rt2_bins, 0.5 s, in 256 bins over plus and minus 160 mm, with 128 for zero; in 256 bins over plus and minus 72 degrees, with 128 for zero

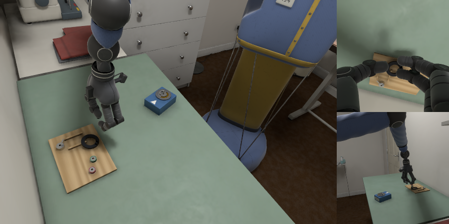R 864 -412 876, 11 -8 -99, 27 96 -4, 16, tips 0 -21 159, 15 18 160, -15 18 160. Camera 1200 -42 1433, -64 -27 -72, -48 87 10

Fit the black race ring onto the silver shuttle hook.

0 141 128 128 121 137 205 167 128 122 131 128 137 131 128 135 131
